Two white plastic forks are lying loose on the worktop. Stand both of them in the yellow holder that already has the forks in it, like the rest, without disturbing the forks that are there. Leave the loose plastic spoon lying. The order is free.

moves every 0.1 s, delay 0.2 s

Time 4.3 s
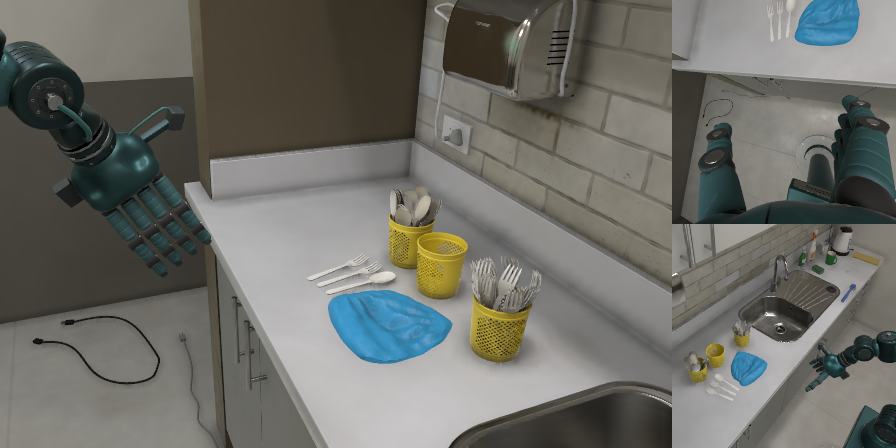C526 R445590437530582549555527421126t500424645i535574647m512574647r488574647l465574647

hold
Ri500503499l500503499
Ri500511495l500511495
Ri500517491l500517491
Ri500519489l500519489
Ri500514491l500514491
Ri500512491l500512491
Ri500509493l500509493
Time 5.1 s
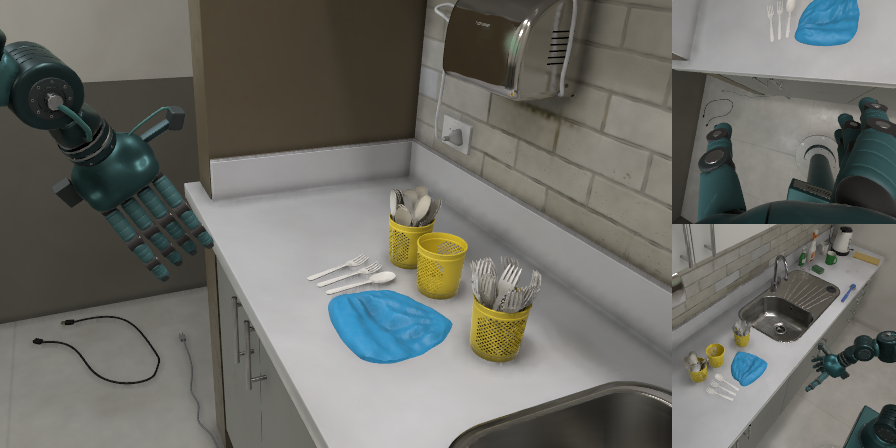C526 R445590437530582549555527421126t500424645i535591638m512574647r488574647l465591638

hold
Ri500504497l500504497
R501502502499498498500t500504500m500496500r500496500
R504505505497495496500t500507500m500493500r500493500
R508510512494488492500t500510500m500490500r500490500
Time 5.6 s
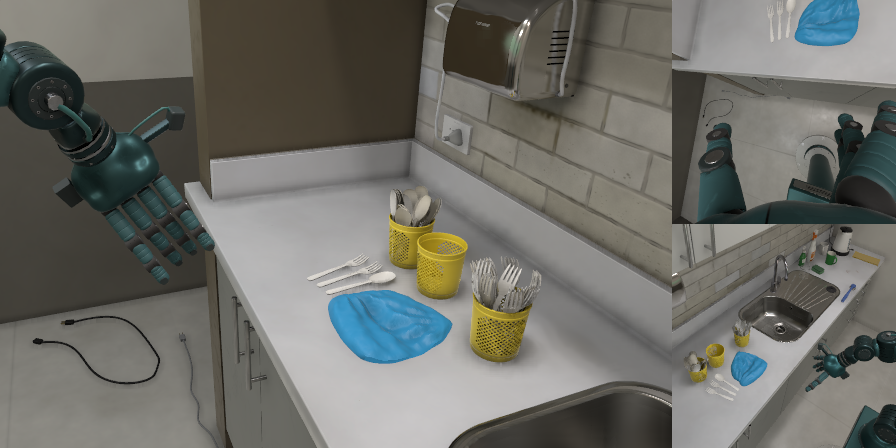C526 R445590437531582549556527421126t500424644i535603629m512574647r488574647l465603629

R513515519490481487500t500511500m500490500r500490500
R517519523487476483500t500510499m500490499r500490499
R519521526485472482500t500508499m500489499r500489499
R520521527484470481500t500506500m500489500r500489500
R520521527484470481500t500506499m500489500r500489500
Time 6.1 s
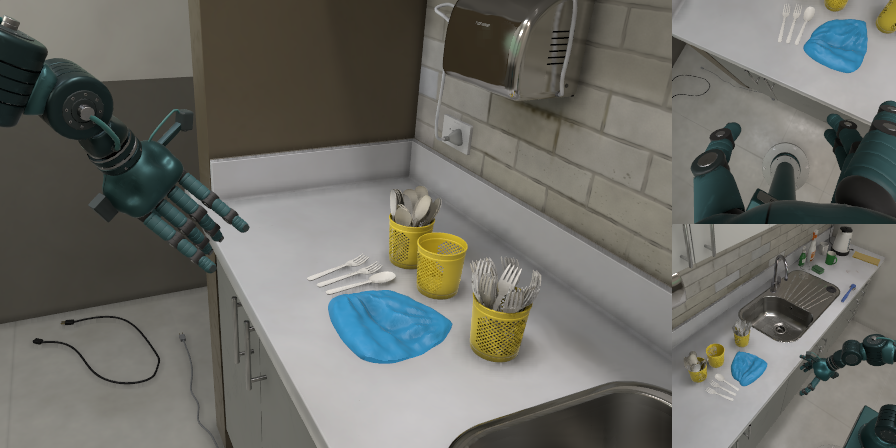C526 R451598445533583545580500440103t500437645i535603629m512558647r488558647l465603629

R519520527484469481500t500507499m500489498r500489498
R519520527484469482500t500508499m500488493r500488493
R520519527484468482500t500509500m500488489r500488489
R519518526484468483500t500510499m500489486r500489486
R519517527483468484500t500511496m500490490r500490490
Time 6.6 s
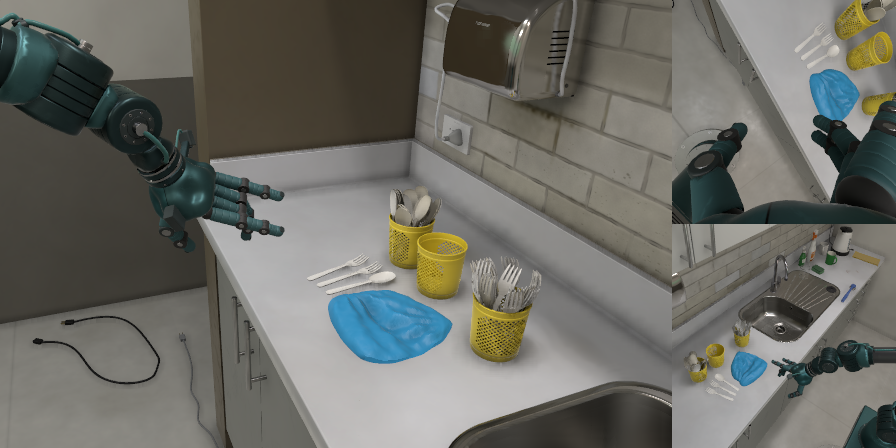C526 R462608460537584541592461497077t500445644i535603629m512540643r488540643l465603629

R519517527483468484500t500511493m500490495r500490495
R518515526484468485500t500511490m500490498r500490498
R519515526484467486500t500510487m500494499r500494499
R519514527483466487500t500510489m500494499r500494499
R519514527483466487500t500509493m500497500r500497500
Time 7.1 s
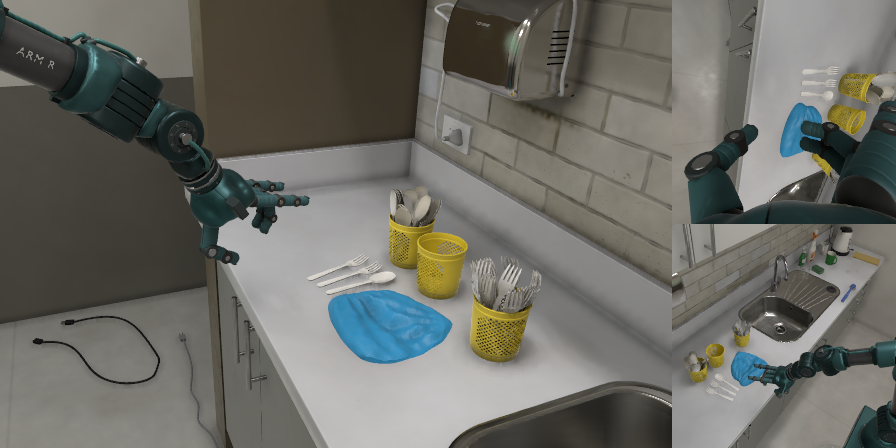C526 R472617474538585537560447559046t500461637i535603629m512525631r488525631l465603629

R519513528483466489500t500508497
R519513529483466491500t500507500
R521513532482466494500t500507501
R522514534482466496500t500504500i500499501m500499500r500499500l500499501
R523516535482467500500t500504499i500497503m500497499r500497499l500497503
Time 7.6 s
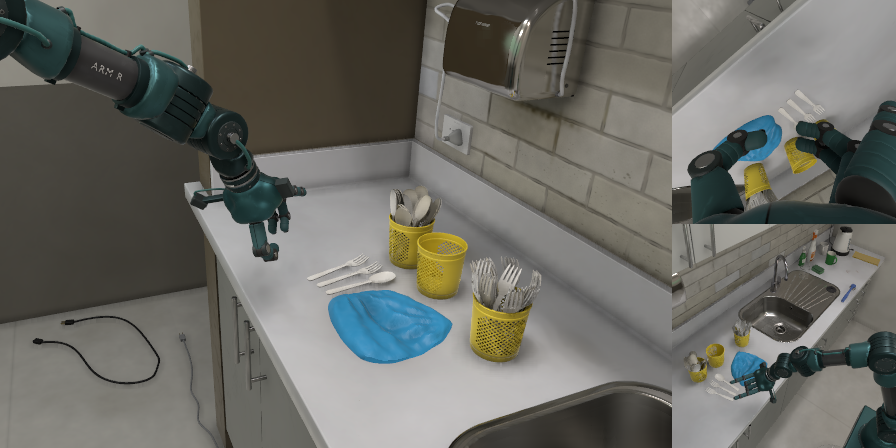C526 R482624488533589532501466594031t500472628i535603629m512521631r488521631l465603629

R524519536481468503500t500503500i500499500m500499500r500499500l500499500
R525521534483473506500t500502500m500499500r500499500
R523521529486480508500i500502498m500501500r500501500l500502498
R522522526488485508500
R521523522490490508500m500501500r500501500
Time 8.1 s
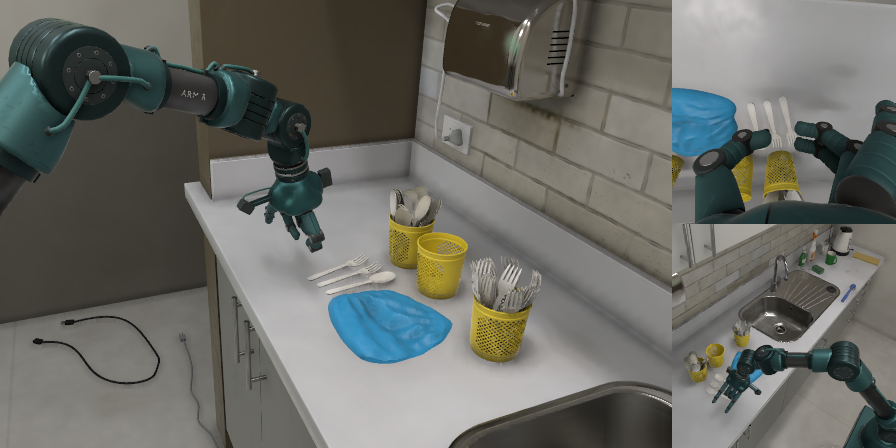C526 R493634506515598515450494587025t500476628i535601630m512519630r488519630l465601630

R520523517492494507500
R516519511494497505500
R509513506497499503500
R504506503
R502502501
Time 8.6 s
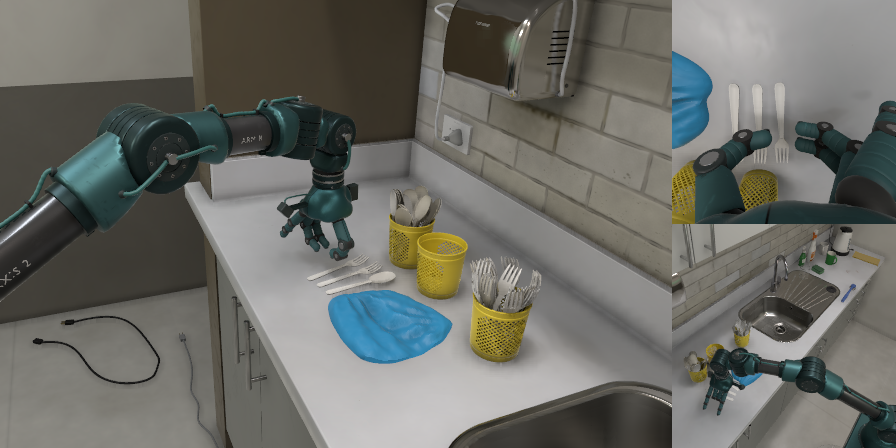C526 R502645515501600501439500579026t500477628i535603629m512520630r488520630l465603629

R501500500500500500500
hold
hold
R501502500t500504500m500497500r500497500
R502505500t500505500m500495500r500495500
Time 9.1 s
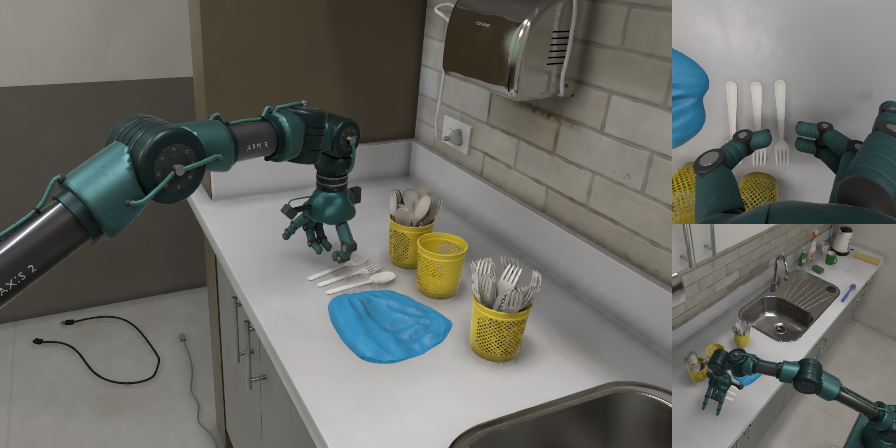C526 R503646515500600500439500579026t500477628i535603629m512520630r488520630l465603629

R503509499500501500500t500505500
R503512499t500500499m500500501r500500501
R502513499t500502499i500498502m500499500r500499500l500498502
R501513500t500499500i500500501m500499500r500499500l500500501
R501511500m500499500r500499500
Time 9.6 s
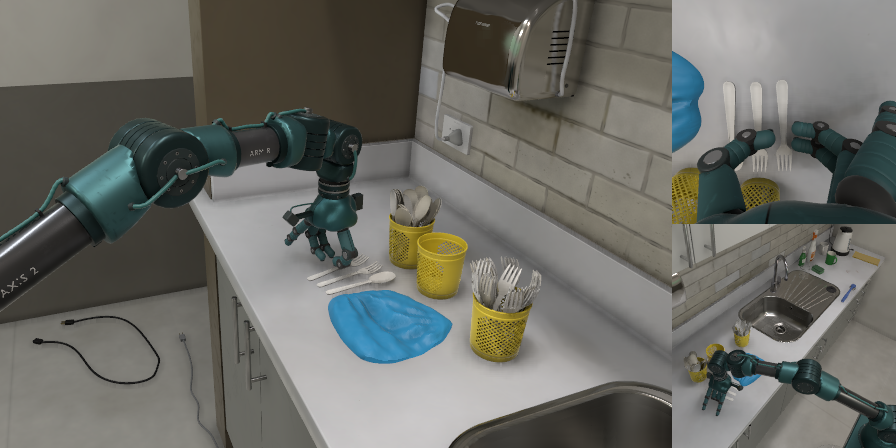C526 R504650515500600500439500579018t500480628i535603629m512517631r488517631l465603629

R500509500t500501499i500499501m500498499r500498499l500499501
R500505500t500501500i500500499m500499500r500499500l500500499
R500503500i500501499l500501499
Rt500503499i500499500m500498499r500498499l500499500
R500501500t500505498i500497503m500496498r500496498l500497503
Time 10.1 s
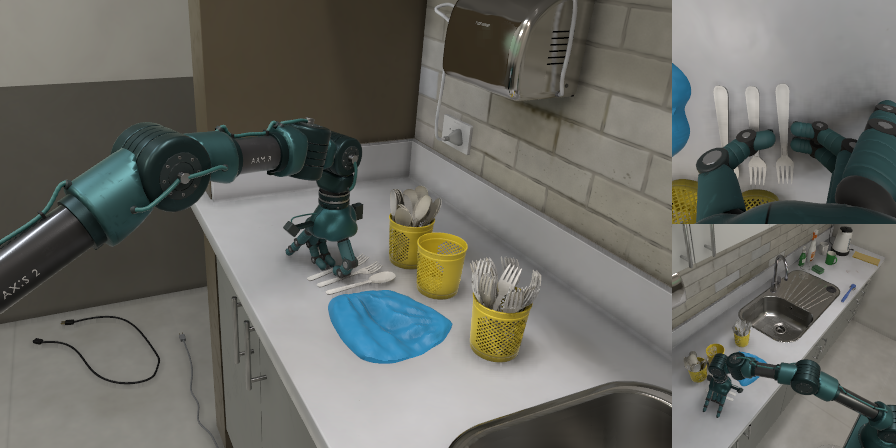C526 R505654515500600500439500579016t500481628i535601631m512515630r488515630l465601631

Rt500505498i500494505l500494505
Rt500501501i500506494m500501501r500501501l500506494
Ri500506494m500503502l500506494
Rt500501502i500505496m500499502r500499502l500505496
Rt500504501m500496501r500496501
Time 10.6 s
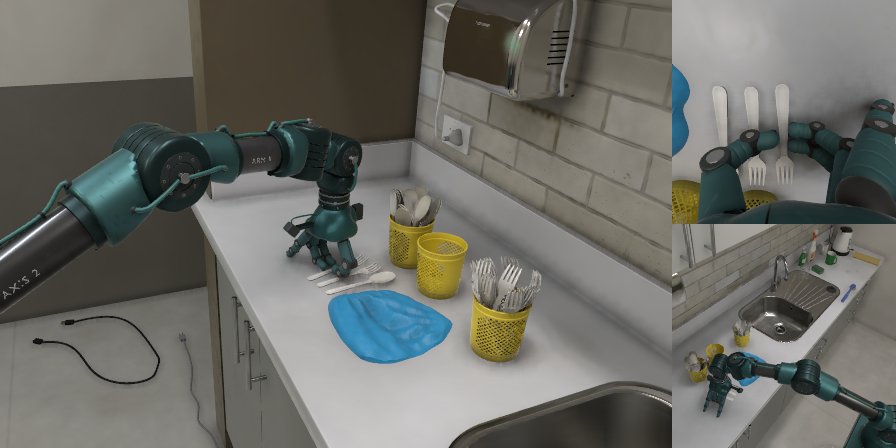C526 R505655515500600501439500579010t500484627i535599632m512513629r488513629l465599632

Rt500505500m500495500
R500500500t500505500i500501499m500495500r500495500
Rt500499500m500495500r500495500
Rt500501499m500498499r500499499l500499500
Rt500503498i500497503m500497498r500498498l500497503
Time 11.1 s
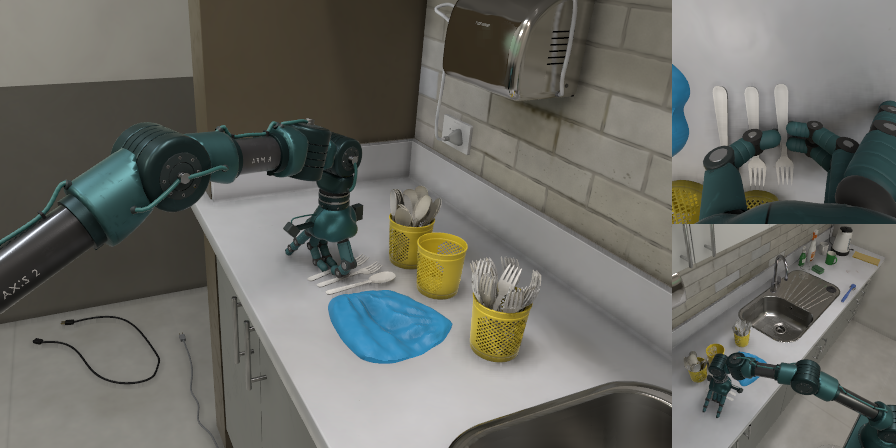C526 R505655515500600500439500579005t500487629i535603629m512510631r488510631l465603629

Ri500495505m500499498l500494505
R498500499t500504498i500494505m500498499r500498499l500494505
R494499498l500494505
R488498497i500496503l500494504
R483499496i500495503l500494504
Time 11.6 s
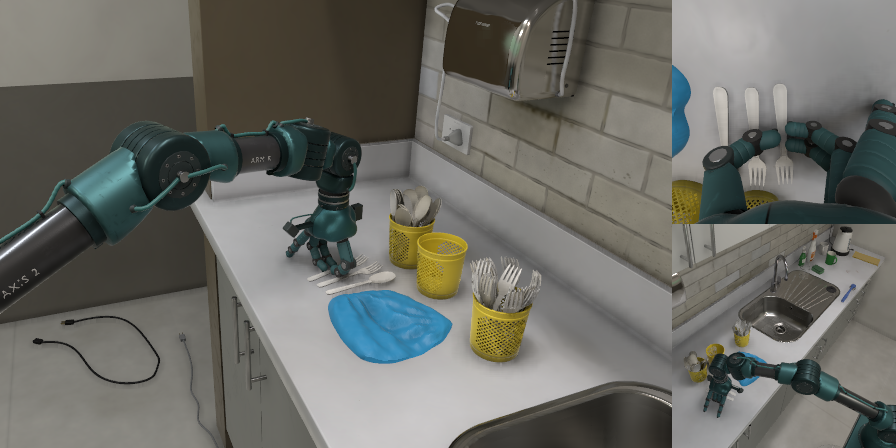C526 R504654515500600500439500579004t500487628i535598633m512509631r488509630l465598633

R480499496
R480500496i500495503r500497499l500495503
R483500496i500495503
R488501497
R493501499
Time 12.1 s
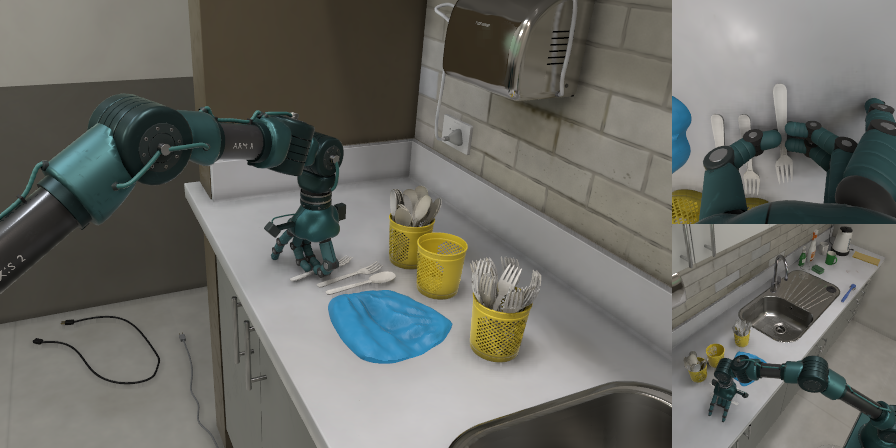C526 R495654513500600501439499580003t500487628i535592637m512509631r488509631l465592637

hold
hold
R500502499
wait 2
Rr500498499
Rt500501500i500499500m500499500r500499500l500499500
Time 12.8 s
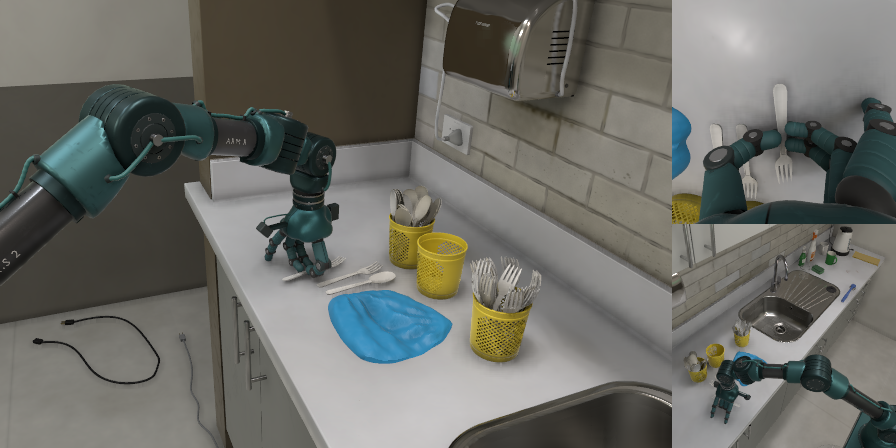C526 R493654512500600501439499580003t500487628i535590638m512509631r488508631l465590638

Rt500499500i500500501m500501500r500501500l500500501
Ri500500501l500500501
Rt500498500i500499500m500502500r500502500l500499500
Rt500498500m500502500r500502500l500498501
Rt500496500m500504500r500504500l500498501
Rt500493500i500502498m500507500r500508500l500503498
Rt500490501i500507496m500510500r500510500l500505496
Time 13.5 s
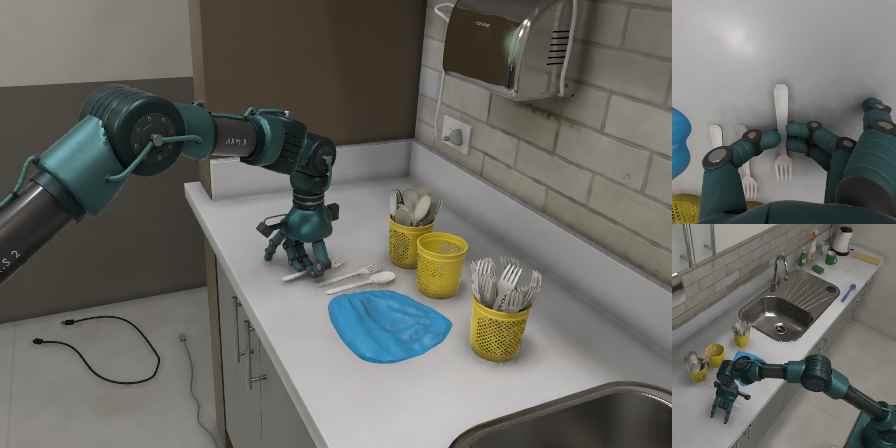C526 R492654512500600501439499579006t500486628i535591637m512510631r488510631l465591638

Rm500509500r500509500l500508494
Rt500495500i500509494l500510492
Rt500497500
Rl500504497
hold
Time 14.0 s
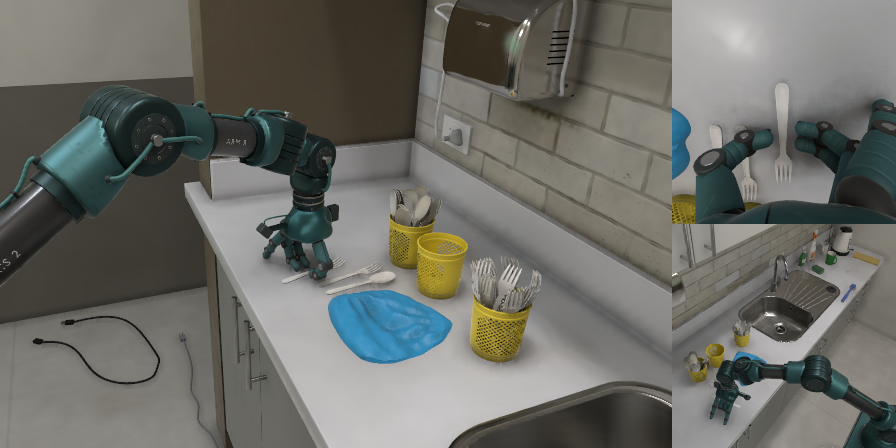C526 R493654512500600500439500579025t500478629i535599632m512521631r488521631l465599632

R501500501
R504499503
R509499506501500499500
R515499510
R518500513502500499500
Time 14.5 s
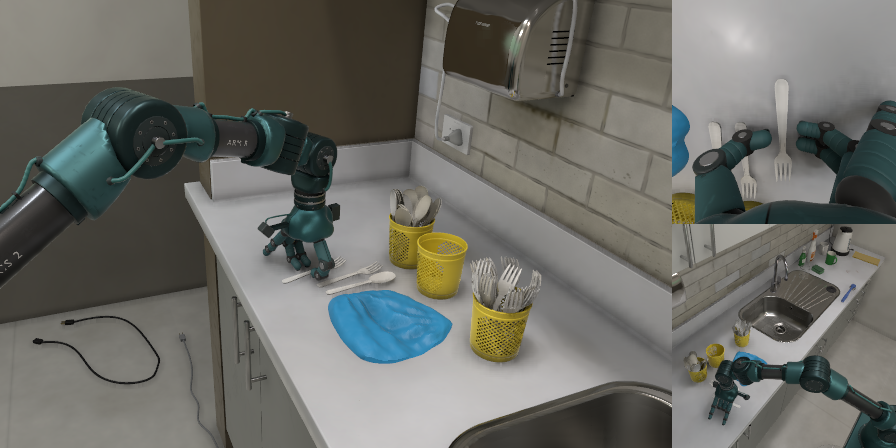C526 R494654513500600500439500579027t500476628i535603629m512522631r488522631l465603629

R520502515502500498500
R519502513502500498500
R514503510
R509502506502500499500
R503501504
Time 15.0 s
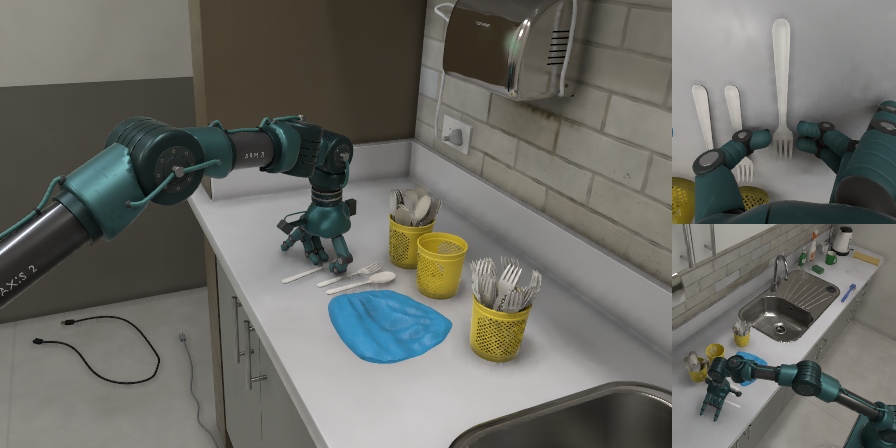C526 R503654519503600503439499579028t500476628i535603629m512522631r488522631l465603629

hold
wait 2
Rt500504500m500496500r500496500
Rt500506500m500495500r500495500
Rm500495500r500495500
Rm500495500r500495500
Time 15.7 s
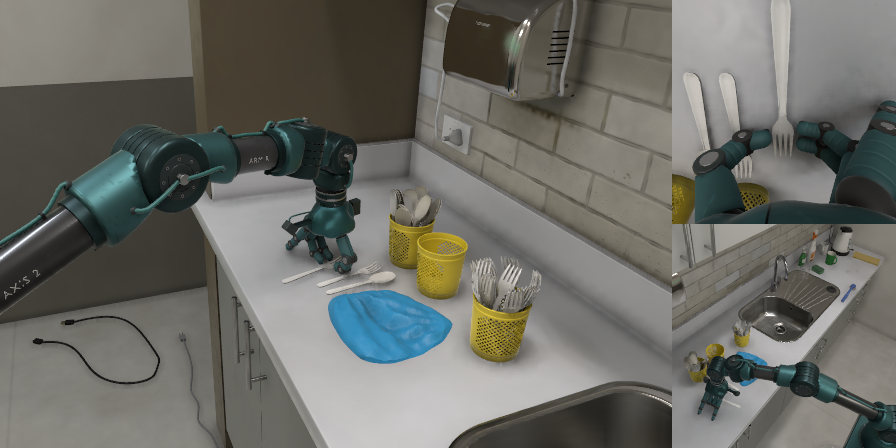C526 R504655521503600505439498579027t500477628i535603629m512521631r488521631l465603629

Rt500503500
Rt500500499m500499499r500498499l500499501
Rt500502497i500497502m500498498r500497498l500497503
Rt500504496i500494505m500497497r500496497l500493506
R501499500i500494505l500492506
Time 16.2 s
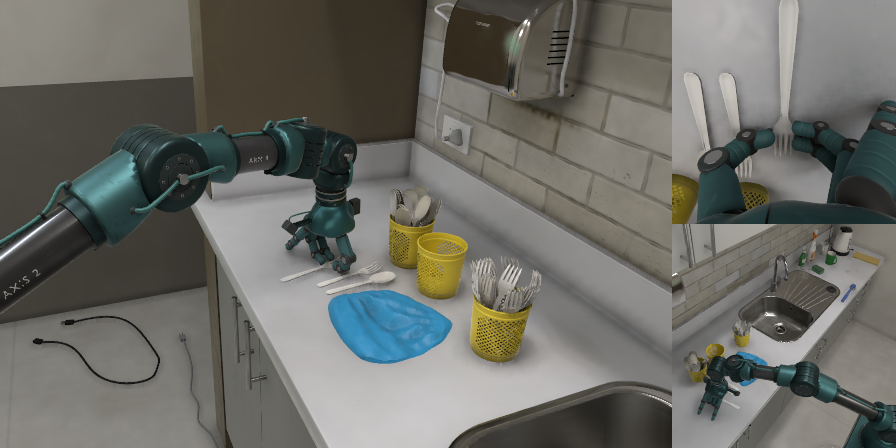C526 R504654521503600505439498579018t500480629i535603629m512516631r488517631l465603629

R501496500t500506497i500494505m500496499r500495498l500493506
R500491499i500494505l500494505
R498485499i500494505l500493504
R497481498i500493505
R497479497
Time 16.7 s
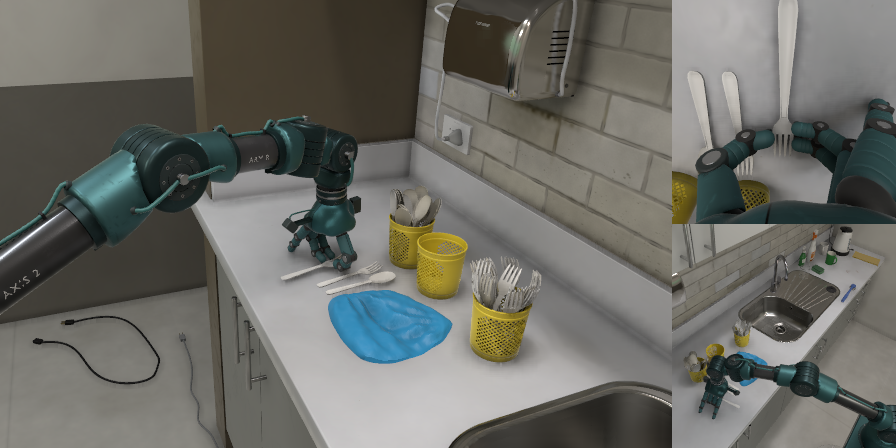C526 R504653521503600505439498579018t500480628i535595636m512516630r488516630l465594636

R497484496
R498492498
hold
hold
hold
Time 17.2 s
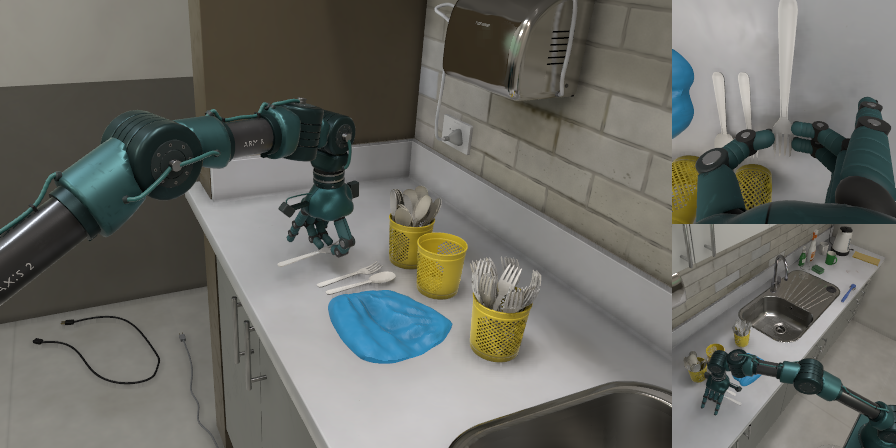C526 R503645519503600505439498579018t500480629i535588640m512516630r488516631l465584643

R502494498500500498500t500505497m500497499r500496498
R504485495501501495500r500496499
R509472489503503489500t500504498r500497499
R514463483505505484500m500498499
R519457476507506480500l500506496
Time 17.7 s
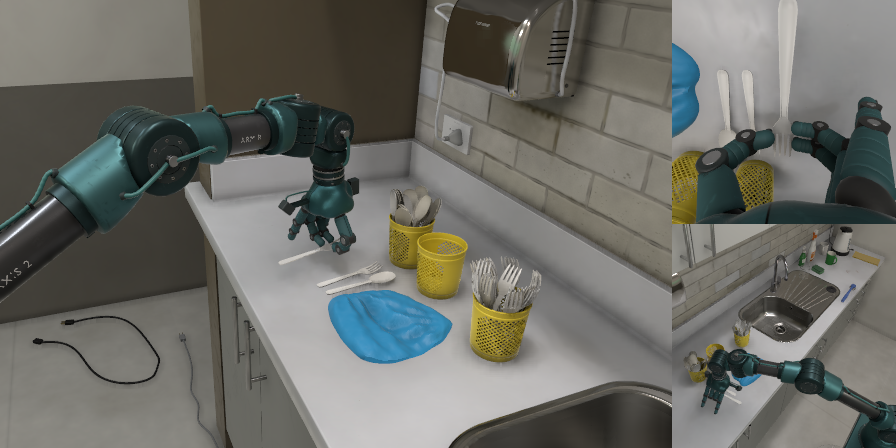C526 R504642518506600505439500580018t500480629i535588640m512516631r488516631l465583643

R523457471508506478500
R526459468508506476500
R528461466509507475500l500506496
R529464466510507475500i500501499
R530465465511506476500
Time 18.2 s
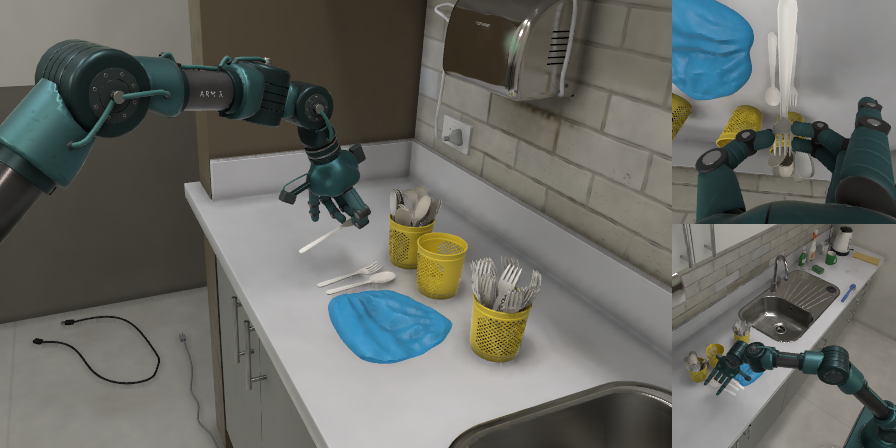C526 R515621506541590515449508586018t500480629i535588640m512515630r488516631l465585643

R530467465511505476500
R531468464512505476500i500498501
R531469465512504476500
R532469464513504476500
R532470464513503477500i500497501m500499500l500505497
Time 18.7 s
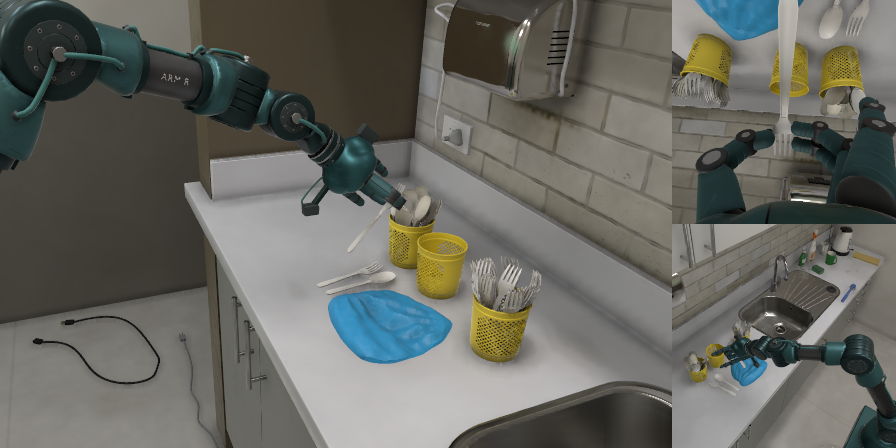C526 R531603489576560524463509592018t500480629i535589640m512515630r488516631l465586642

R533471463513503477500
R536474462512502478500i500497501
R537477462511501480500i500497501
R537481461510501483500
R536484462508501485500
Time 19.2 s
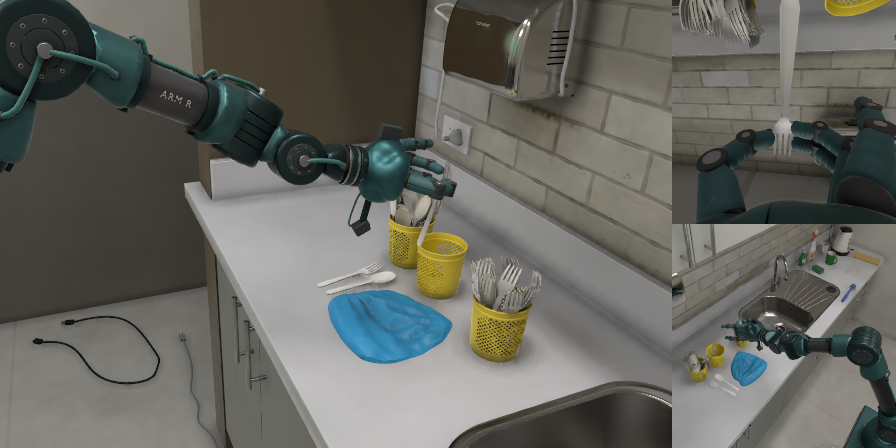C526 R549586470594519529470501595018t500480628i535584642m512516631r488516631l465590640

R531490467506500489500
R525495473504500493500
R517498482502500496500
R511500489
R505500495
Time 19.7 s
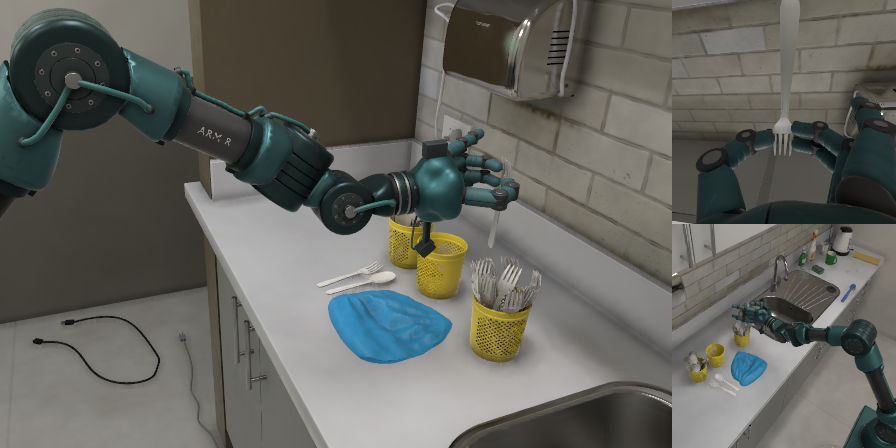C526 R566578452596493529471495596018t500480628i535582643m512516631r488516631l465590639

hold
hold
R501503500
R501507501500500499500
R501514502499500499500
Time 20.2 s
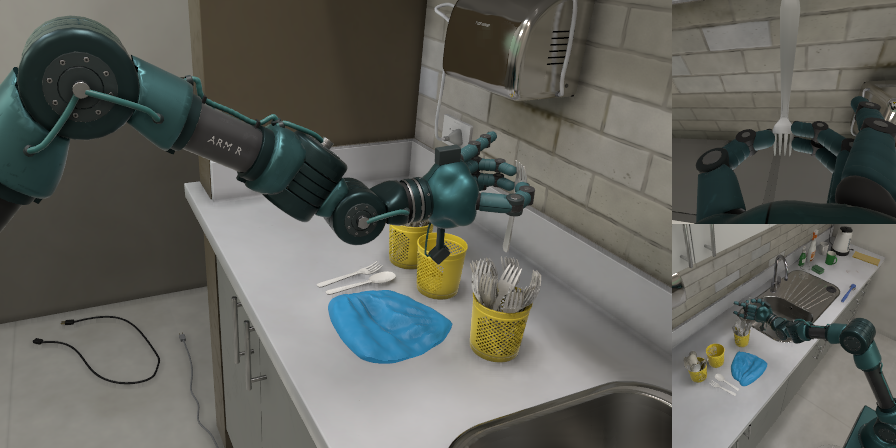C526 R569578449595492529471495595018t500480628i535582643m512516631r488516631l465590639

R501519502499500499500
R501522501
R500524501
R500523500
R500523500
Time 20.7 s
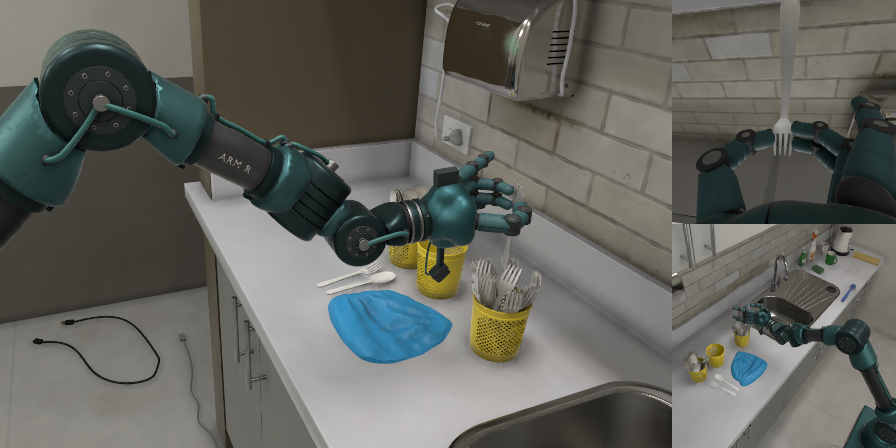C526 R570587449595491529471496596018t500480628i535582643m512516631r488516631l465590639

R500523500
R500522500
R500521500
R500518500
R500514500
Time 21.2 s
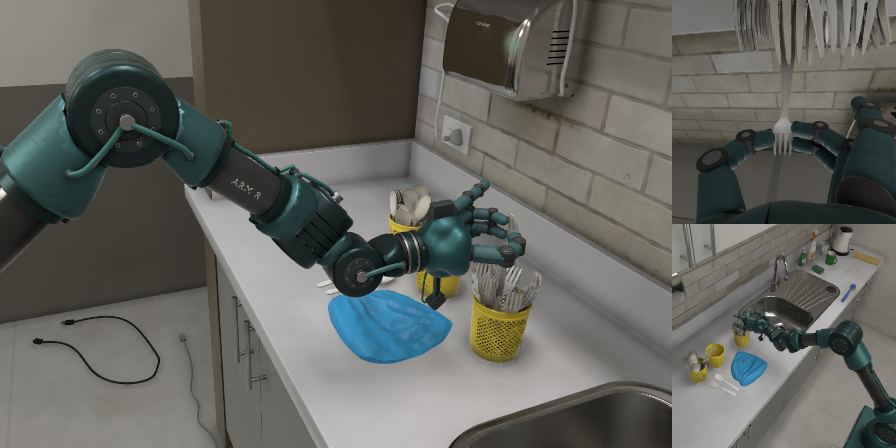C526 R570599449595491529471496596018t500480628i535582643m512516631r488516631l465590639

R500511500
R500507500
R500505500
hold
hold
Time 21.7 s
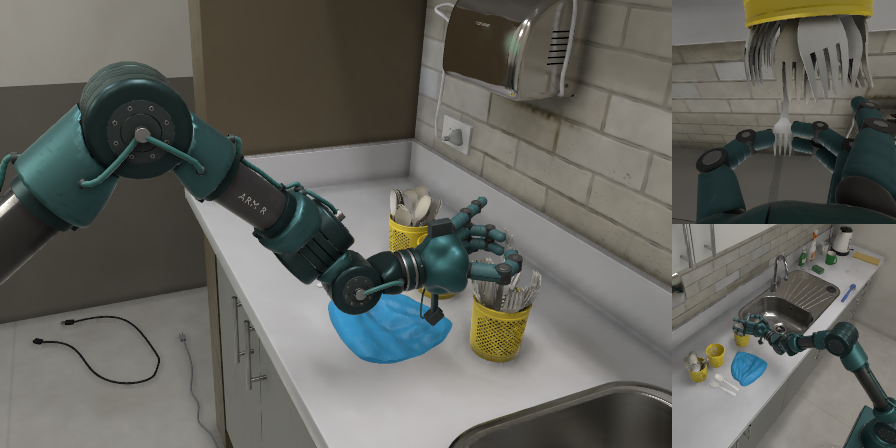C526 R570605449595491529471496596018t500480628i535582643m512516631r488516631l465590639

hold
Rt500502499m500499500r500498499
Rt500500501m500499500r500499500l500501500
Rt500499500m500501500r500501500
hold
Rt500498500m500502500r500502500l500501500
Rt500498500m500502500r500502500
Rt500497500i500507496m500504500r500504500l500503498
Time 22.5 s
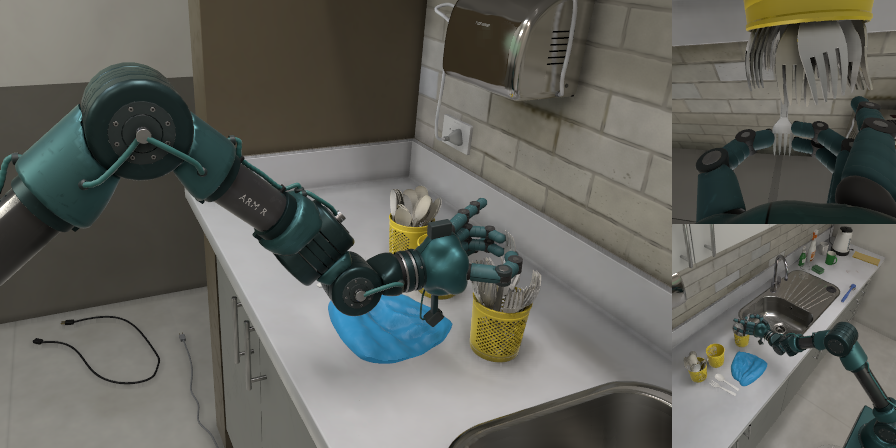C526 R570605449595491529471496596019t500479629i535582643m512516631r488517631l465590639

Rt500498500i500511494l500506495
Ri500512493l500508493
Ri500513491l500508494
Ri500511492l500508494
Rl500505496
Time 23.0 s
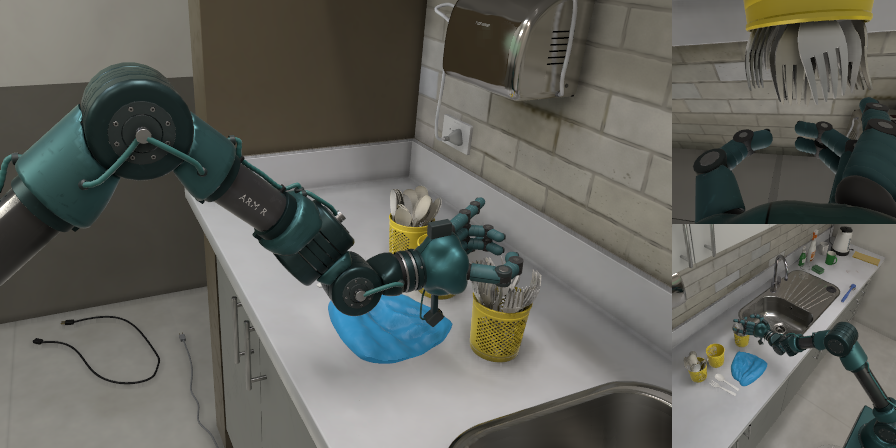C526 R570605449595491529471496596025t500477629i535591638m512520631r488521631l465593637

Ri500505496l500504496
Rl500504497
hold
R500499500t500501500
R498494500
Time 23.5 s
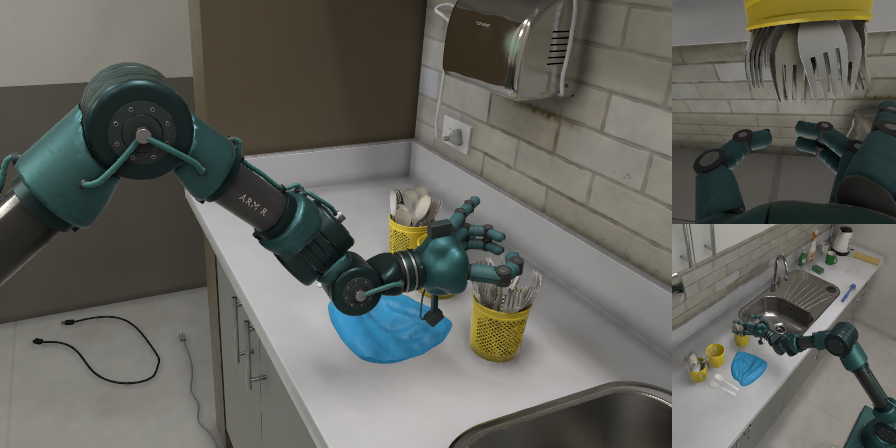C526 R570605449595491529471496596026t500477629i535602630m512520631r488521631l465600631

R494487500499500502500
R486478504497499509500
R478475510495499516500
R473486517492497524500
R472502522490496529500
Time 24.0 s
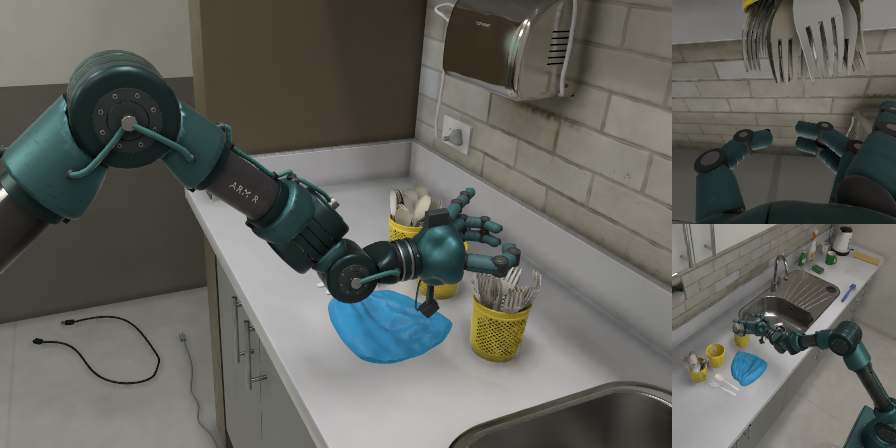C526 R567601450595496529470497595025t500477629i535603629m512520631r488521631l465602629

R472513525490495531500
R471521528490495531500
R472525528490494529500
R471528530491493526500
R470530531493493523500
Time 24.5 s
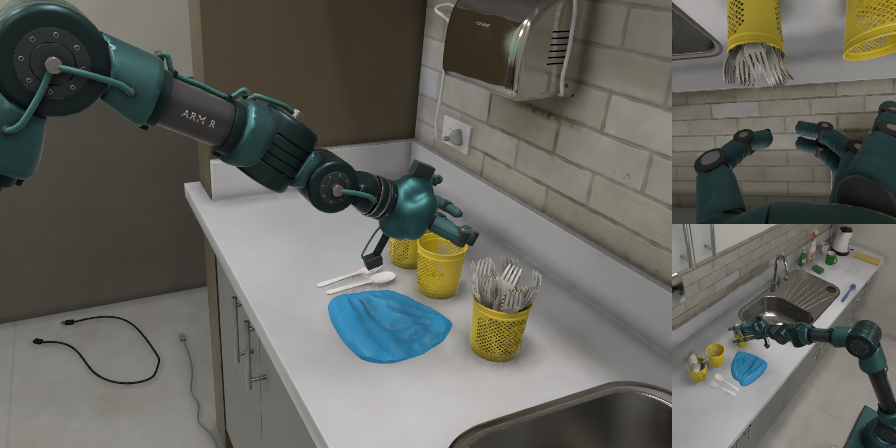C526 R552603461583545532466497594025t500477629i535603629m512520631r488521631l465602629

R469530533494493519500
R468529535494492516500
R467527536494493513500
R466525537492494513500
R465523539491495515500
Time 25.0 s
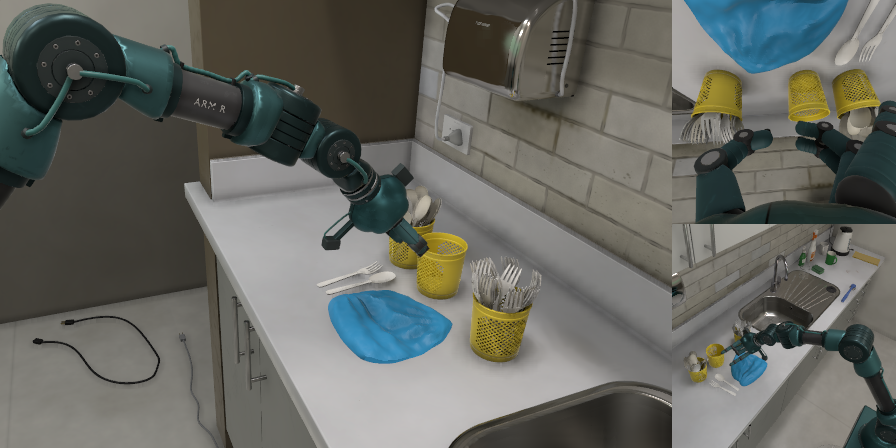C526 R535619478556577533455495589025t500477629i535603629m512520631r488521631l465602629

R466523538489495517500
R469522537487496519500
R473526535486497521500
R479529531486498521500
R487530522487498517500
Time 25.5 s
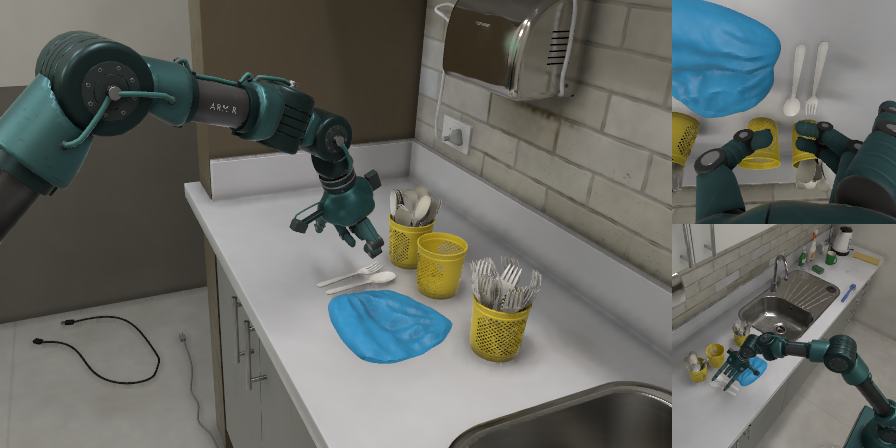C526 R517631498529593521448497586025t500477629i535603629m512520631r488521631l465602629

R494529515490499513500
R499522508494500508500
R501515504496500505500
hold
hold
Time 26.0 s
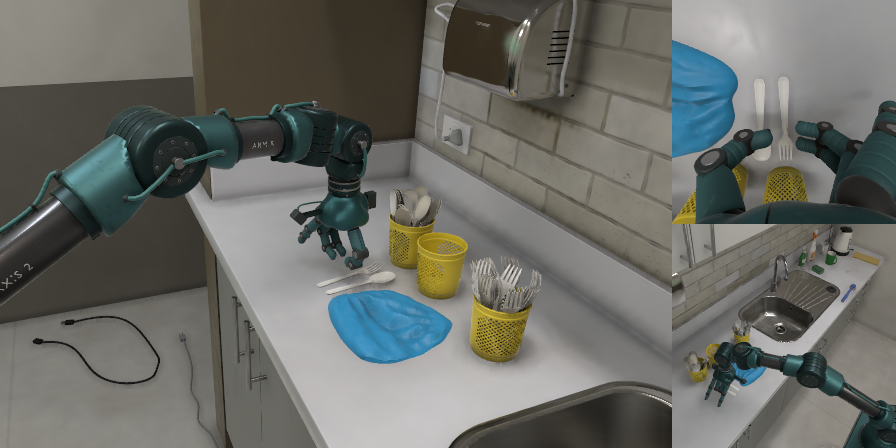C526 R510646508502600501447500585025t500478629i535603629m512520631r488521631l465602629

hold
R501501500
hold
hold
R500503500t500503500m500496500r500496500
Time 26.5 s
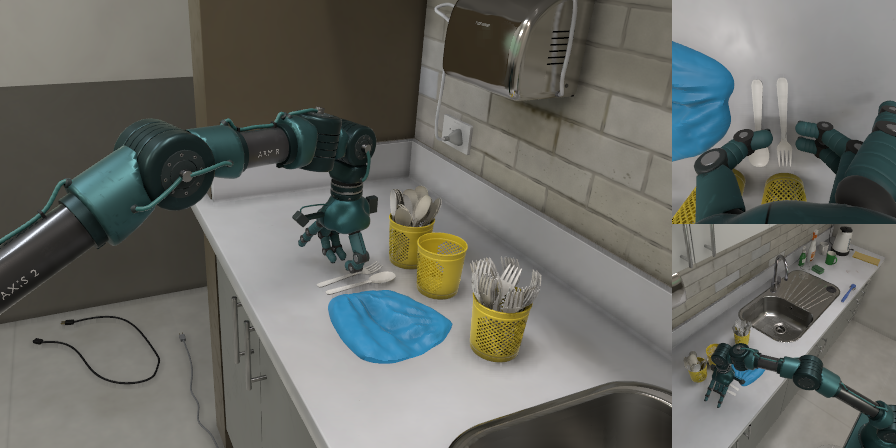C526 R510647508500600500446500584025t500478629i535603629m512520631r488521631l465602629

R500507500t500505500m500495500r500494500
R500511500
R500513499t500500499m500499499r500499499
R500513499t500502499i500498502m500498499r500498499l500498502
R500511500t500501500i500501500m500499500l500501500
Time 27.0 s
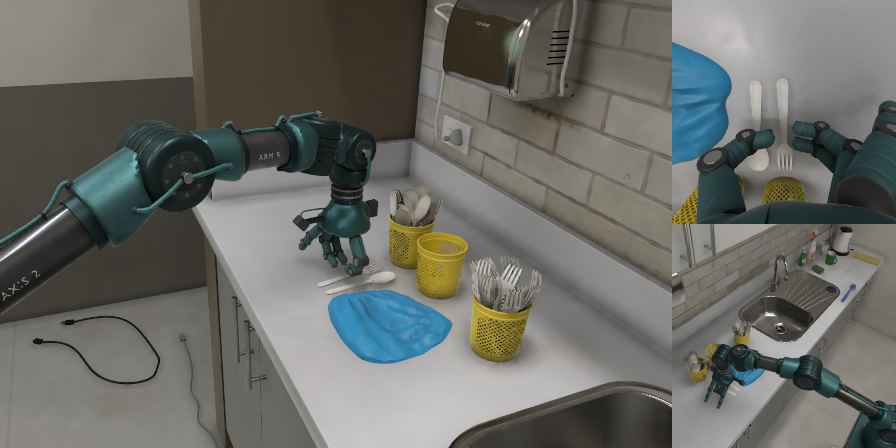C526 R510650508500600500447500584018t500480629i535603629m512516631r488517631l465602629

R500508500t500500499i500500501m500499500
R500504500t500502499i500498502m500497499r500497499l500499501
R500501500t500501500i500499500m500499500r500500501l500500499
Rt500502500i500499500m500499500r500499500l500499500
Rt500501501i500501499m500501501r500501501l500502498
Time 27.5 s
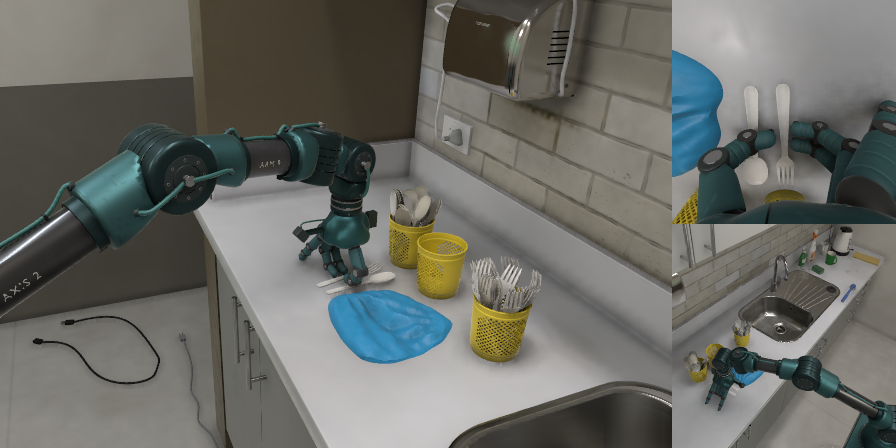C526 R510655508500600500447500584015t500481628i535602630m512515630r488515630l465602630

Ri500502498l500502498
hold
Rt500503500i500503497m500497500r500497500l500503497
Rt500505500m500495500r500495500
Rt500505500m500495500r500495500
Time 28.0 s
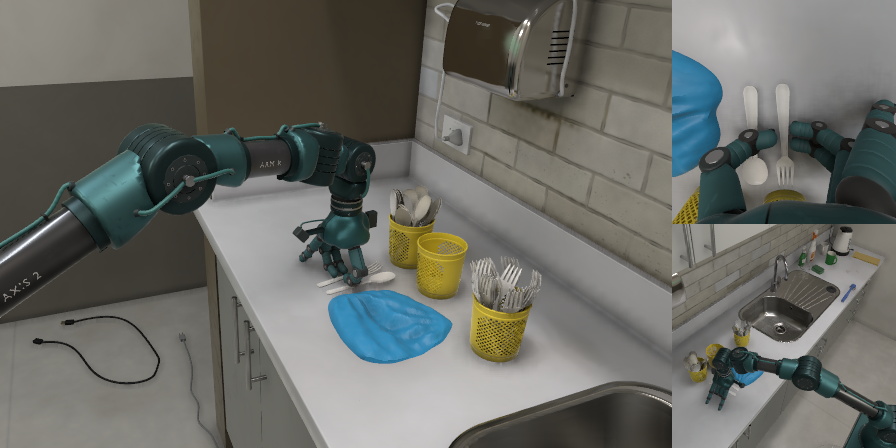C526 R510655508500600500447500584014t500483629i535599632m512514631r488515631l465599632

Rt500505500m500495500r500495500
Rt500504500m500495500r500495500
Rt500500499m500499499r500499499
Rt500501498i500502498m500498498r500498498l500502498
Rt500502498i500499500m500498498l500499500
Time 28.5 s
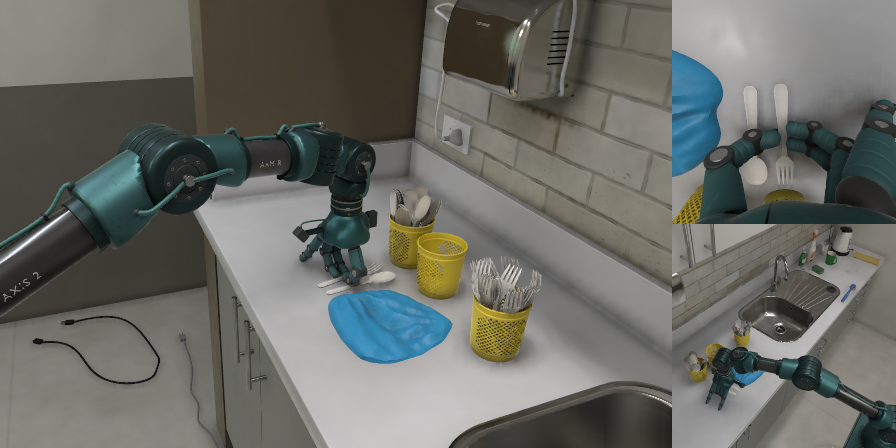C526 R510655508500600500447500584005t500487629i535599632m512510631r488510631l465599632

R498501500t500503498i500498502m500497499r500497499l500498502
R495500499i500498502l500498502
R490499498i500498501l500498501
R484499498t500504498i500498501l500498501
R480499497
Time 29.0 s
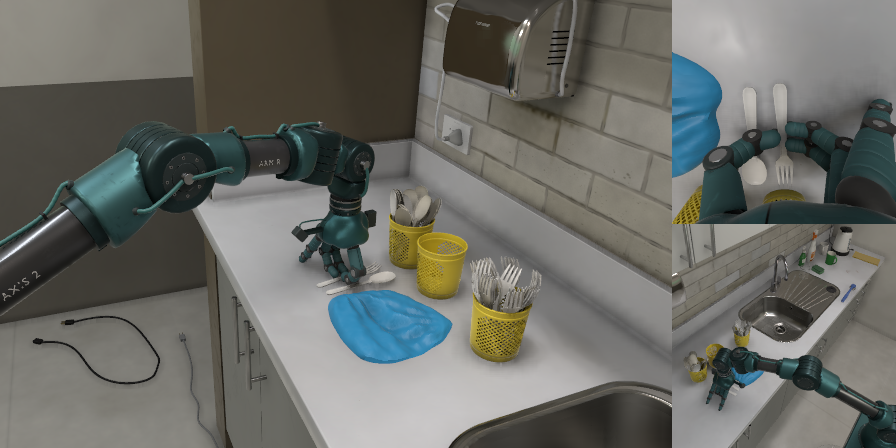C526 R510654508500600500447500585004t500486629i535597634m512509631r488509631l465597634

R479499497i500495503l500495504
R482499497i500494504l500494504
R487500498
R492501499t500503498i500496503m500497498l500498501
Rl500497502
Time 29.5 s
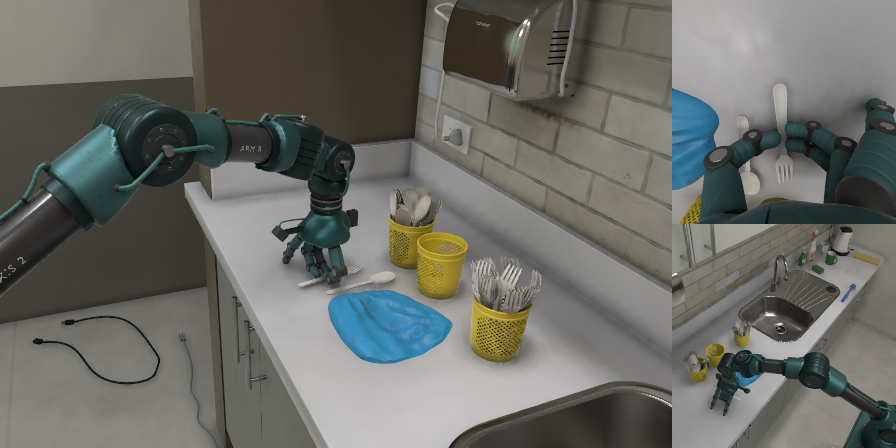C526 R500654507500600500447500585004t500487628i535593637m512509631r488509631l465593637

R499502500
hold
hold
R500500500500500500500
hold
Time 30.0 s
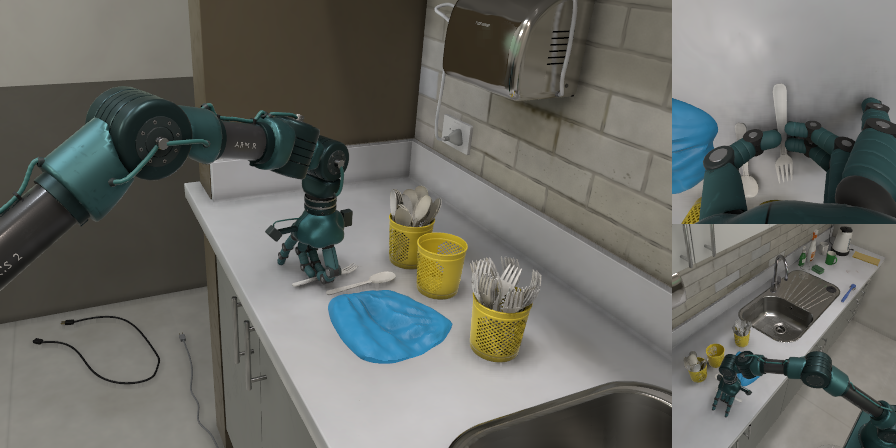C526 R498654507500600501447499585003t500487628i535591638m512509631r488508631l465591638

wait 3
Rt500502499
Rt500501500i500499500m500499500r500499500l500499500
Rt500499500i500499500m500501500r500501500l500500501
Ri500501500
Rt500498500i500499501m500502500r500502500
